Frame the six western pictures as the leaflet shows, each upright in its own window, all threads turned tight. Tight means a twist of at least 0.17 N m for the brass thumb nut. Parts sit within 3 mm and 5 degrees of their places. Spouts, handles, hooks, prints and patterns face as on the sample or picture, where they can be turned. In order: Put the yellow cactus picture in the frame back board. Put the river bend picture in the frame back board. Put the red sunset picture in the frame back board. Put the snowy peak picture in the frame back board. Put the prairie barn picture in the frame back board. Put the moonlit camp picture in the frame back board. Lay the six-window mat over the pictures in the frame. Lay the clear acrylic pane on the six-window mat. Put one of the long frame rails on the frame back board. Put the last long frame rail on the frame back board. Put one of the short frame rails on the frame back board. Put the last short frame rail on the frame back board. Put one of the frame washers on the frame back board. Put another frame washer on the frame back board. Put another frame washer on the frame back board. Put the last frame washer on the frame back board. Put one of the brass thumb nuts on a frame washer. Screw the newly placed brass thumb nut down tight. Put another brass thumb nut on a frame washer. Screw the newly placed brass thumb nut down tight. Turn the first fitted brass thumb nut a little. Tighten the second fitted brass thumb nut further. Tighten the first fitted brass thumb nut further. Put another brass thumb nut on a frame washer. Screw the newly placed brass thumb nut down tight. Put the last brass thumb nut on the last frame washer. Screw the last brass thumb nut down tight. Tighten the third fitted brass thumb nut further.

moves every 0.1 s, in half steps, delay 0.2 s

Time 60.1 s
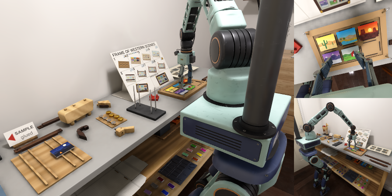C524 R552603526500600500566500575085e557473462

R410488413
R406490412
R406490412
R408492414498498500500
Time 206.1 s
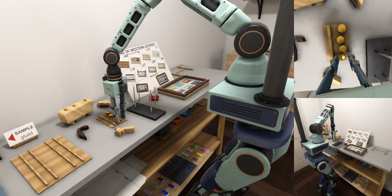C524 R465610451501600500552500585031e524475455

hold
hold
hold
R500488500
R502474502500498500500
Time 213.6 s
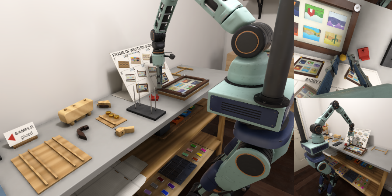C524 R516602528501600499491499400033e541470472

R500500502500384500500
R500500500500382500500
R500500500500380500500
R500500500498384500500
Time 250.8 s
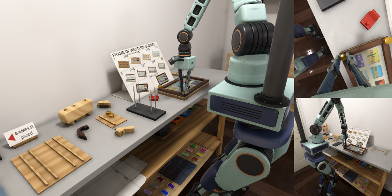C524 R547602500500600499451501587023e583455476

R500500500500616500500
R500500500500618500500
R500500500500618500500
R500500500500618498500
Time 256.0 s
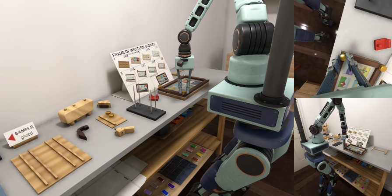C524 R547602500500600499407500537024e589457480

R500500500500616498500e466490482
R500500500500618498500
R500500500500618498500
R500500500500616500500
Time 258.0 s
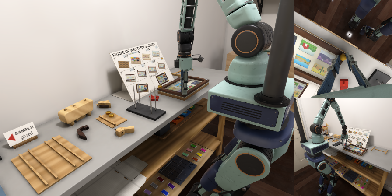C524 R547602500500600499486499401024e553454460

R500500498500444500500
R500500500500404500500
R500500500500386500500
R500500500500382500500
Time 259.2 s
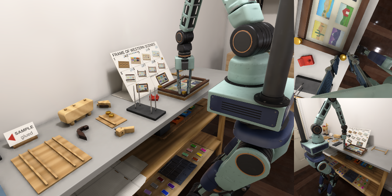C524 R547602500501600499600499502033e566453468

R500500500500382502500
R502500500500384502500
R500500500500382500500
R500500500500384500500
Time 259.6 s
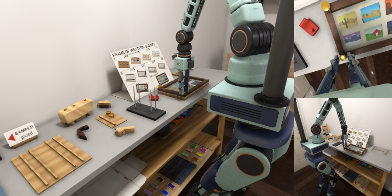C524 R547602500500600499561500579033e574453472

R500500500500384500500
R502500500500384500500
R500502500500382500500
R500502500500384500500
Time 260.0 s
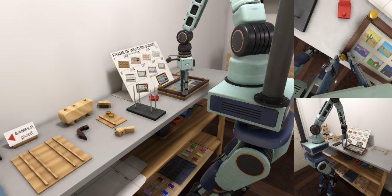C524 R547602500500600499476501597033e582455476

R500500500500384500500e543518524
R500500500500382500500
R500500500500386500500
R500500500500394500500
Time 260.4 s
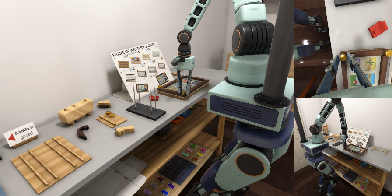C524 R547602500500600499405501532033e592459482

R500500500500412500500
R500500500500448500500
R500500500500482500500
hold
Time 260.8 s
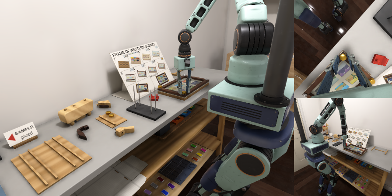C524 R547602500500600500406500465033e598462485

hold
R500500498500540500467
R500500498500580500500
R500500500500602500500
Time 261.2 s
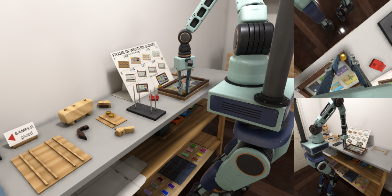C524 R547602500500600500409500458033e598463485

R500500500500612500500e468484484
R500500500500616500500
R500500500500618500500
R500500500500618500500
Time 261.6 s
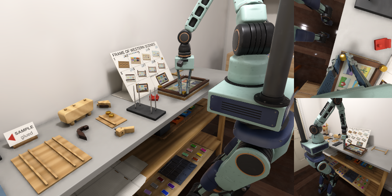C524 R547602500500600499407501538024e590458481

R500500500500618500500
R500500500500616498500
R500500500500620498500
R502500500500618498500
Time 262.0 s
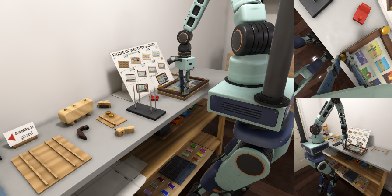C524 R547602500500600499460501592024e584455477

R502500500500618500500
R502500498500616500500
R500500498500616498500
R500500498500618498500
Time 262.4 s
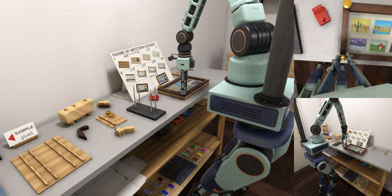C524 R547602500500600499557501582024e574453472

R500500498500618500500
R500500498500618500500
R500500498500618500500
R500500498500616500500
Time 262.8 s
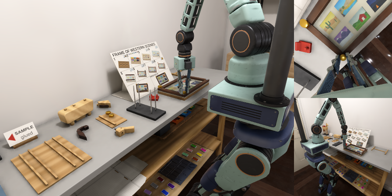C524 R547602500500600499600500506024e566453468

R500500498498614500500e475502486
R500500498498616500500
R500500498500616500500
R498500498500618498500
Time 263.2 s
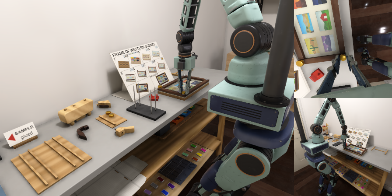C524 R547602500500600499568499427024e560453464

R498500498500616498500
R498500498500608500500e473506485
R498500498500582500510
R500500500500514500509
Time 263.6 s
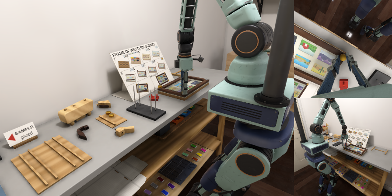C524 R548602500500600499497499400024e554454461

R500500500500448500500
R502500500500436500500
R500500500500450500500
R500500500500458500500
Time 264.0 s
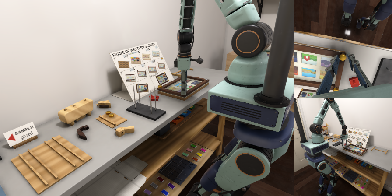C524 R547602499500600499481499402033e553454460

R500500502500460500500
R500500500500462500500
R500500500500456500500
R500500500500428500500
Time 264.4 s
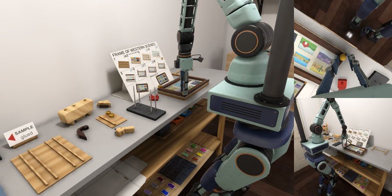C524 R547602499500600499516499401033e556454462

R500500500500398500500
R500500500500386500500
R500500500500384500500
R500500500500382500500
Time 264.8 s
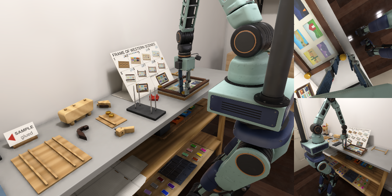C524 R547602499501600499564499424033e560453464

R500500500500380500500
R500500500500384500500e541502523
R500500500498382500500
R502500502498384500500
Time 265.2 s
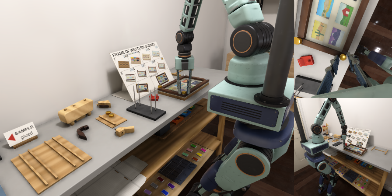C524 R547602499501600499600499502033e566453468

R500500500500384500500
R500500500500382500500
R500500500500382500500
R500500500500382500500
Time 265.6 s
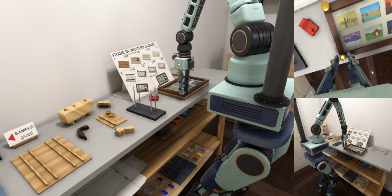C524 R547602500501600499561500579033e574453472

R500500500498382500500
R500502500498384500500
R500502500500386500500
R500500500500384502500
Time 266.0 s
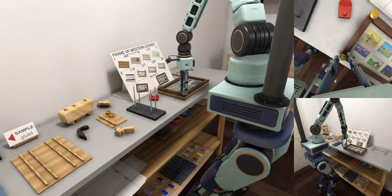C524 R547602500501600499475501597033e582455477

R502500500500382500500
R502500500500382500500
R498500498500386500500
R500500500500394500500
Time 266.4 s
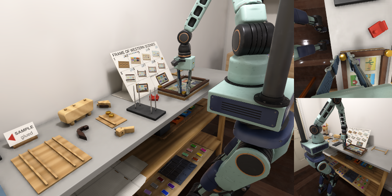C524 R547602500501600500405501532033e592459482

R500500500500416500467e536520520
R500500500500486500500
R500500500500558500500
R500500500500598500500
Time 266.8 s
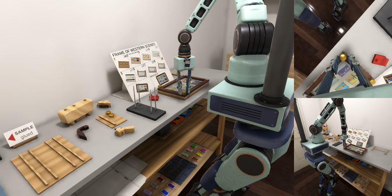C524 R547602500501600500406500466032e598462485

R500500500500608500500
R500500500500490500500
hold
hold
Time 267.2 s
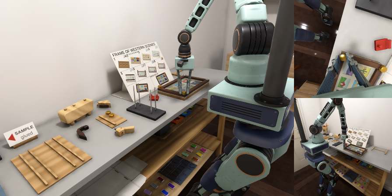C524 R547602500500600499403501525025e593460483

hold
hold
R500500502500476500510
R501498504500450500500
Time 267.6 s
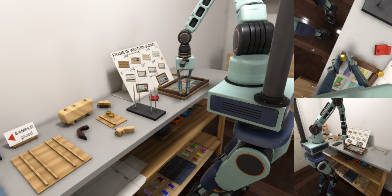C524 R547602499500600499400500501023e594460483

R498498502500442500500
R498500500500446500500
R500500500500466500500
hold
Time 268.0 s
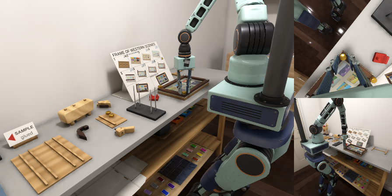C524 R547602500500600499404500472034e597462485

hold
hold
R500502500500538500466
R500502500500578500500
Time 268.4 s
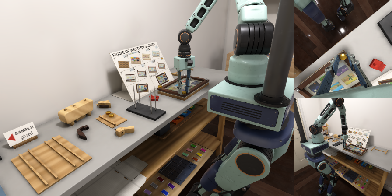C524 R547602500500600499409500458034e599463486

R498500500502602500500e468482484
R500498500502612500500
R500498498500616500500
R500498500500614500500
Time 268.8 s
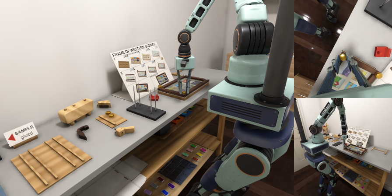C524 R547602500501600500400501506024e594460483

R500498502500586500500
R498498500500558500500
R498498500500544500500
R498498502500540500500
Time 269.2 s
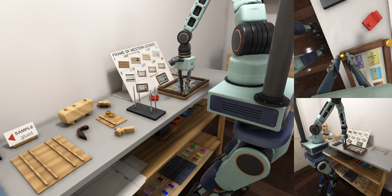C524 R547602500500600499433501574024e587457479

R500500502500540500500
R500500502502546500500
R498500500502572500500
R498500500500602500500
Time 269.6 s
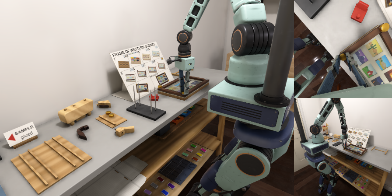C524 R547602500501600499459501591024e584456478

R498500500500616500500
R500500502500614500500
R500498502502588500500
R500498500502558500500
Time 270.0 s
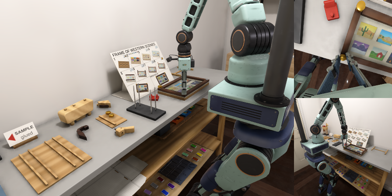C524 R547602500501600499525501597025e577454474

R500498500500542500500
R500498500500540500500
R502500500500540500500
R502500500500544500500
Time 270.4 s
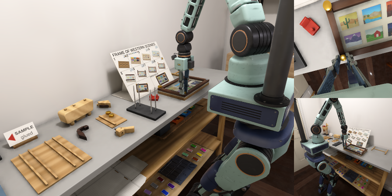C524 R547602500501600499570500572024e573453472

R500500500500574500500
R500500500500598500500
R500500500500584500500
R500500500500554500500
